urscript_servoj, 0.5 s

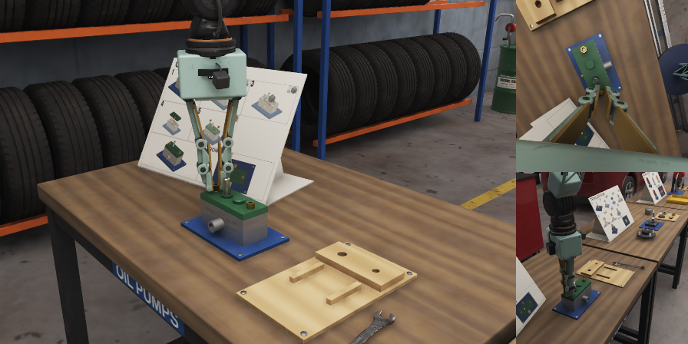R joints -25 43 110 -1 27 100, 686 310 100, 0 -1 -100, -96 -27 0, 12. Torso joints 163. Base. Camera 873 -645 467, -10 93 -34, 99 11 -1
servoj([-0.4434, 0.7456, 1.9282, -0.0119, 0.4684, 1.7516])
rq_move(238)
set_torso([0.163])
set_base([0.000, 0.000, 0.0000])

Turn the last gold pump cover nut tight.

servoj([-0.4417, 0.7465, 1.9254, -0.0044, 0.4733, 1.9923])
rq_move(216)
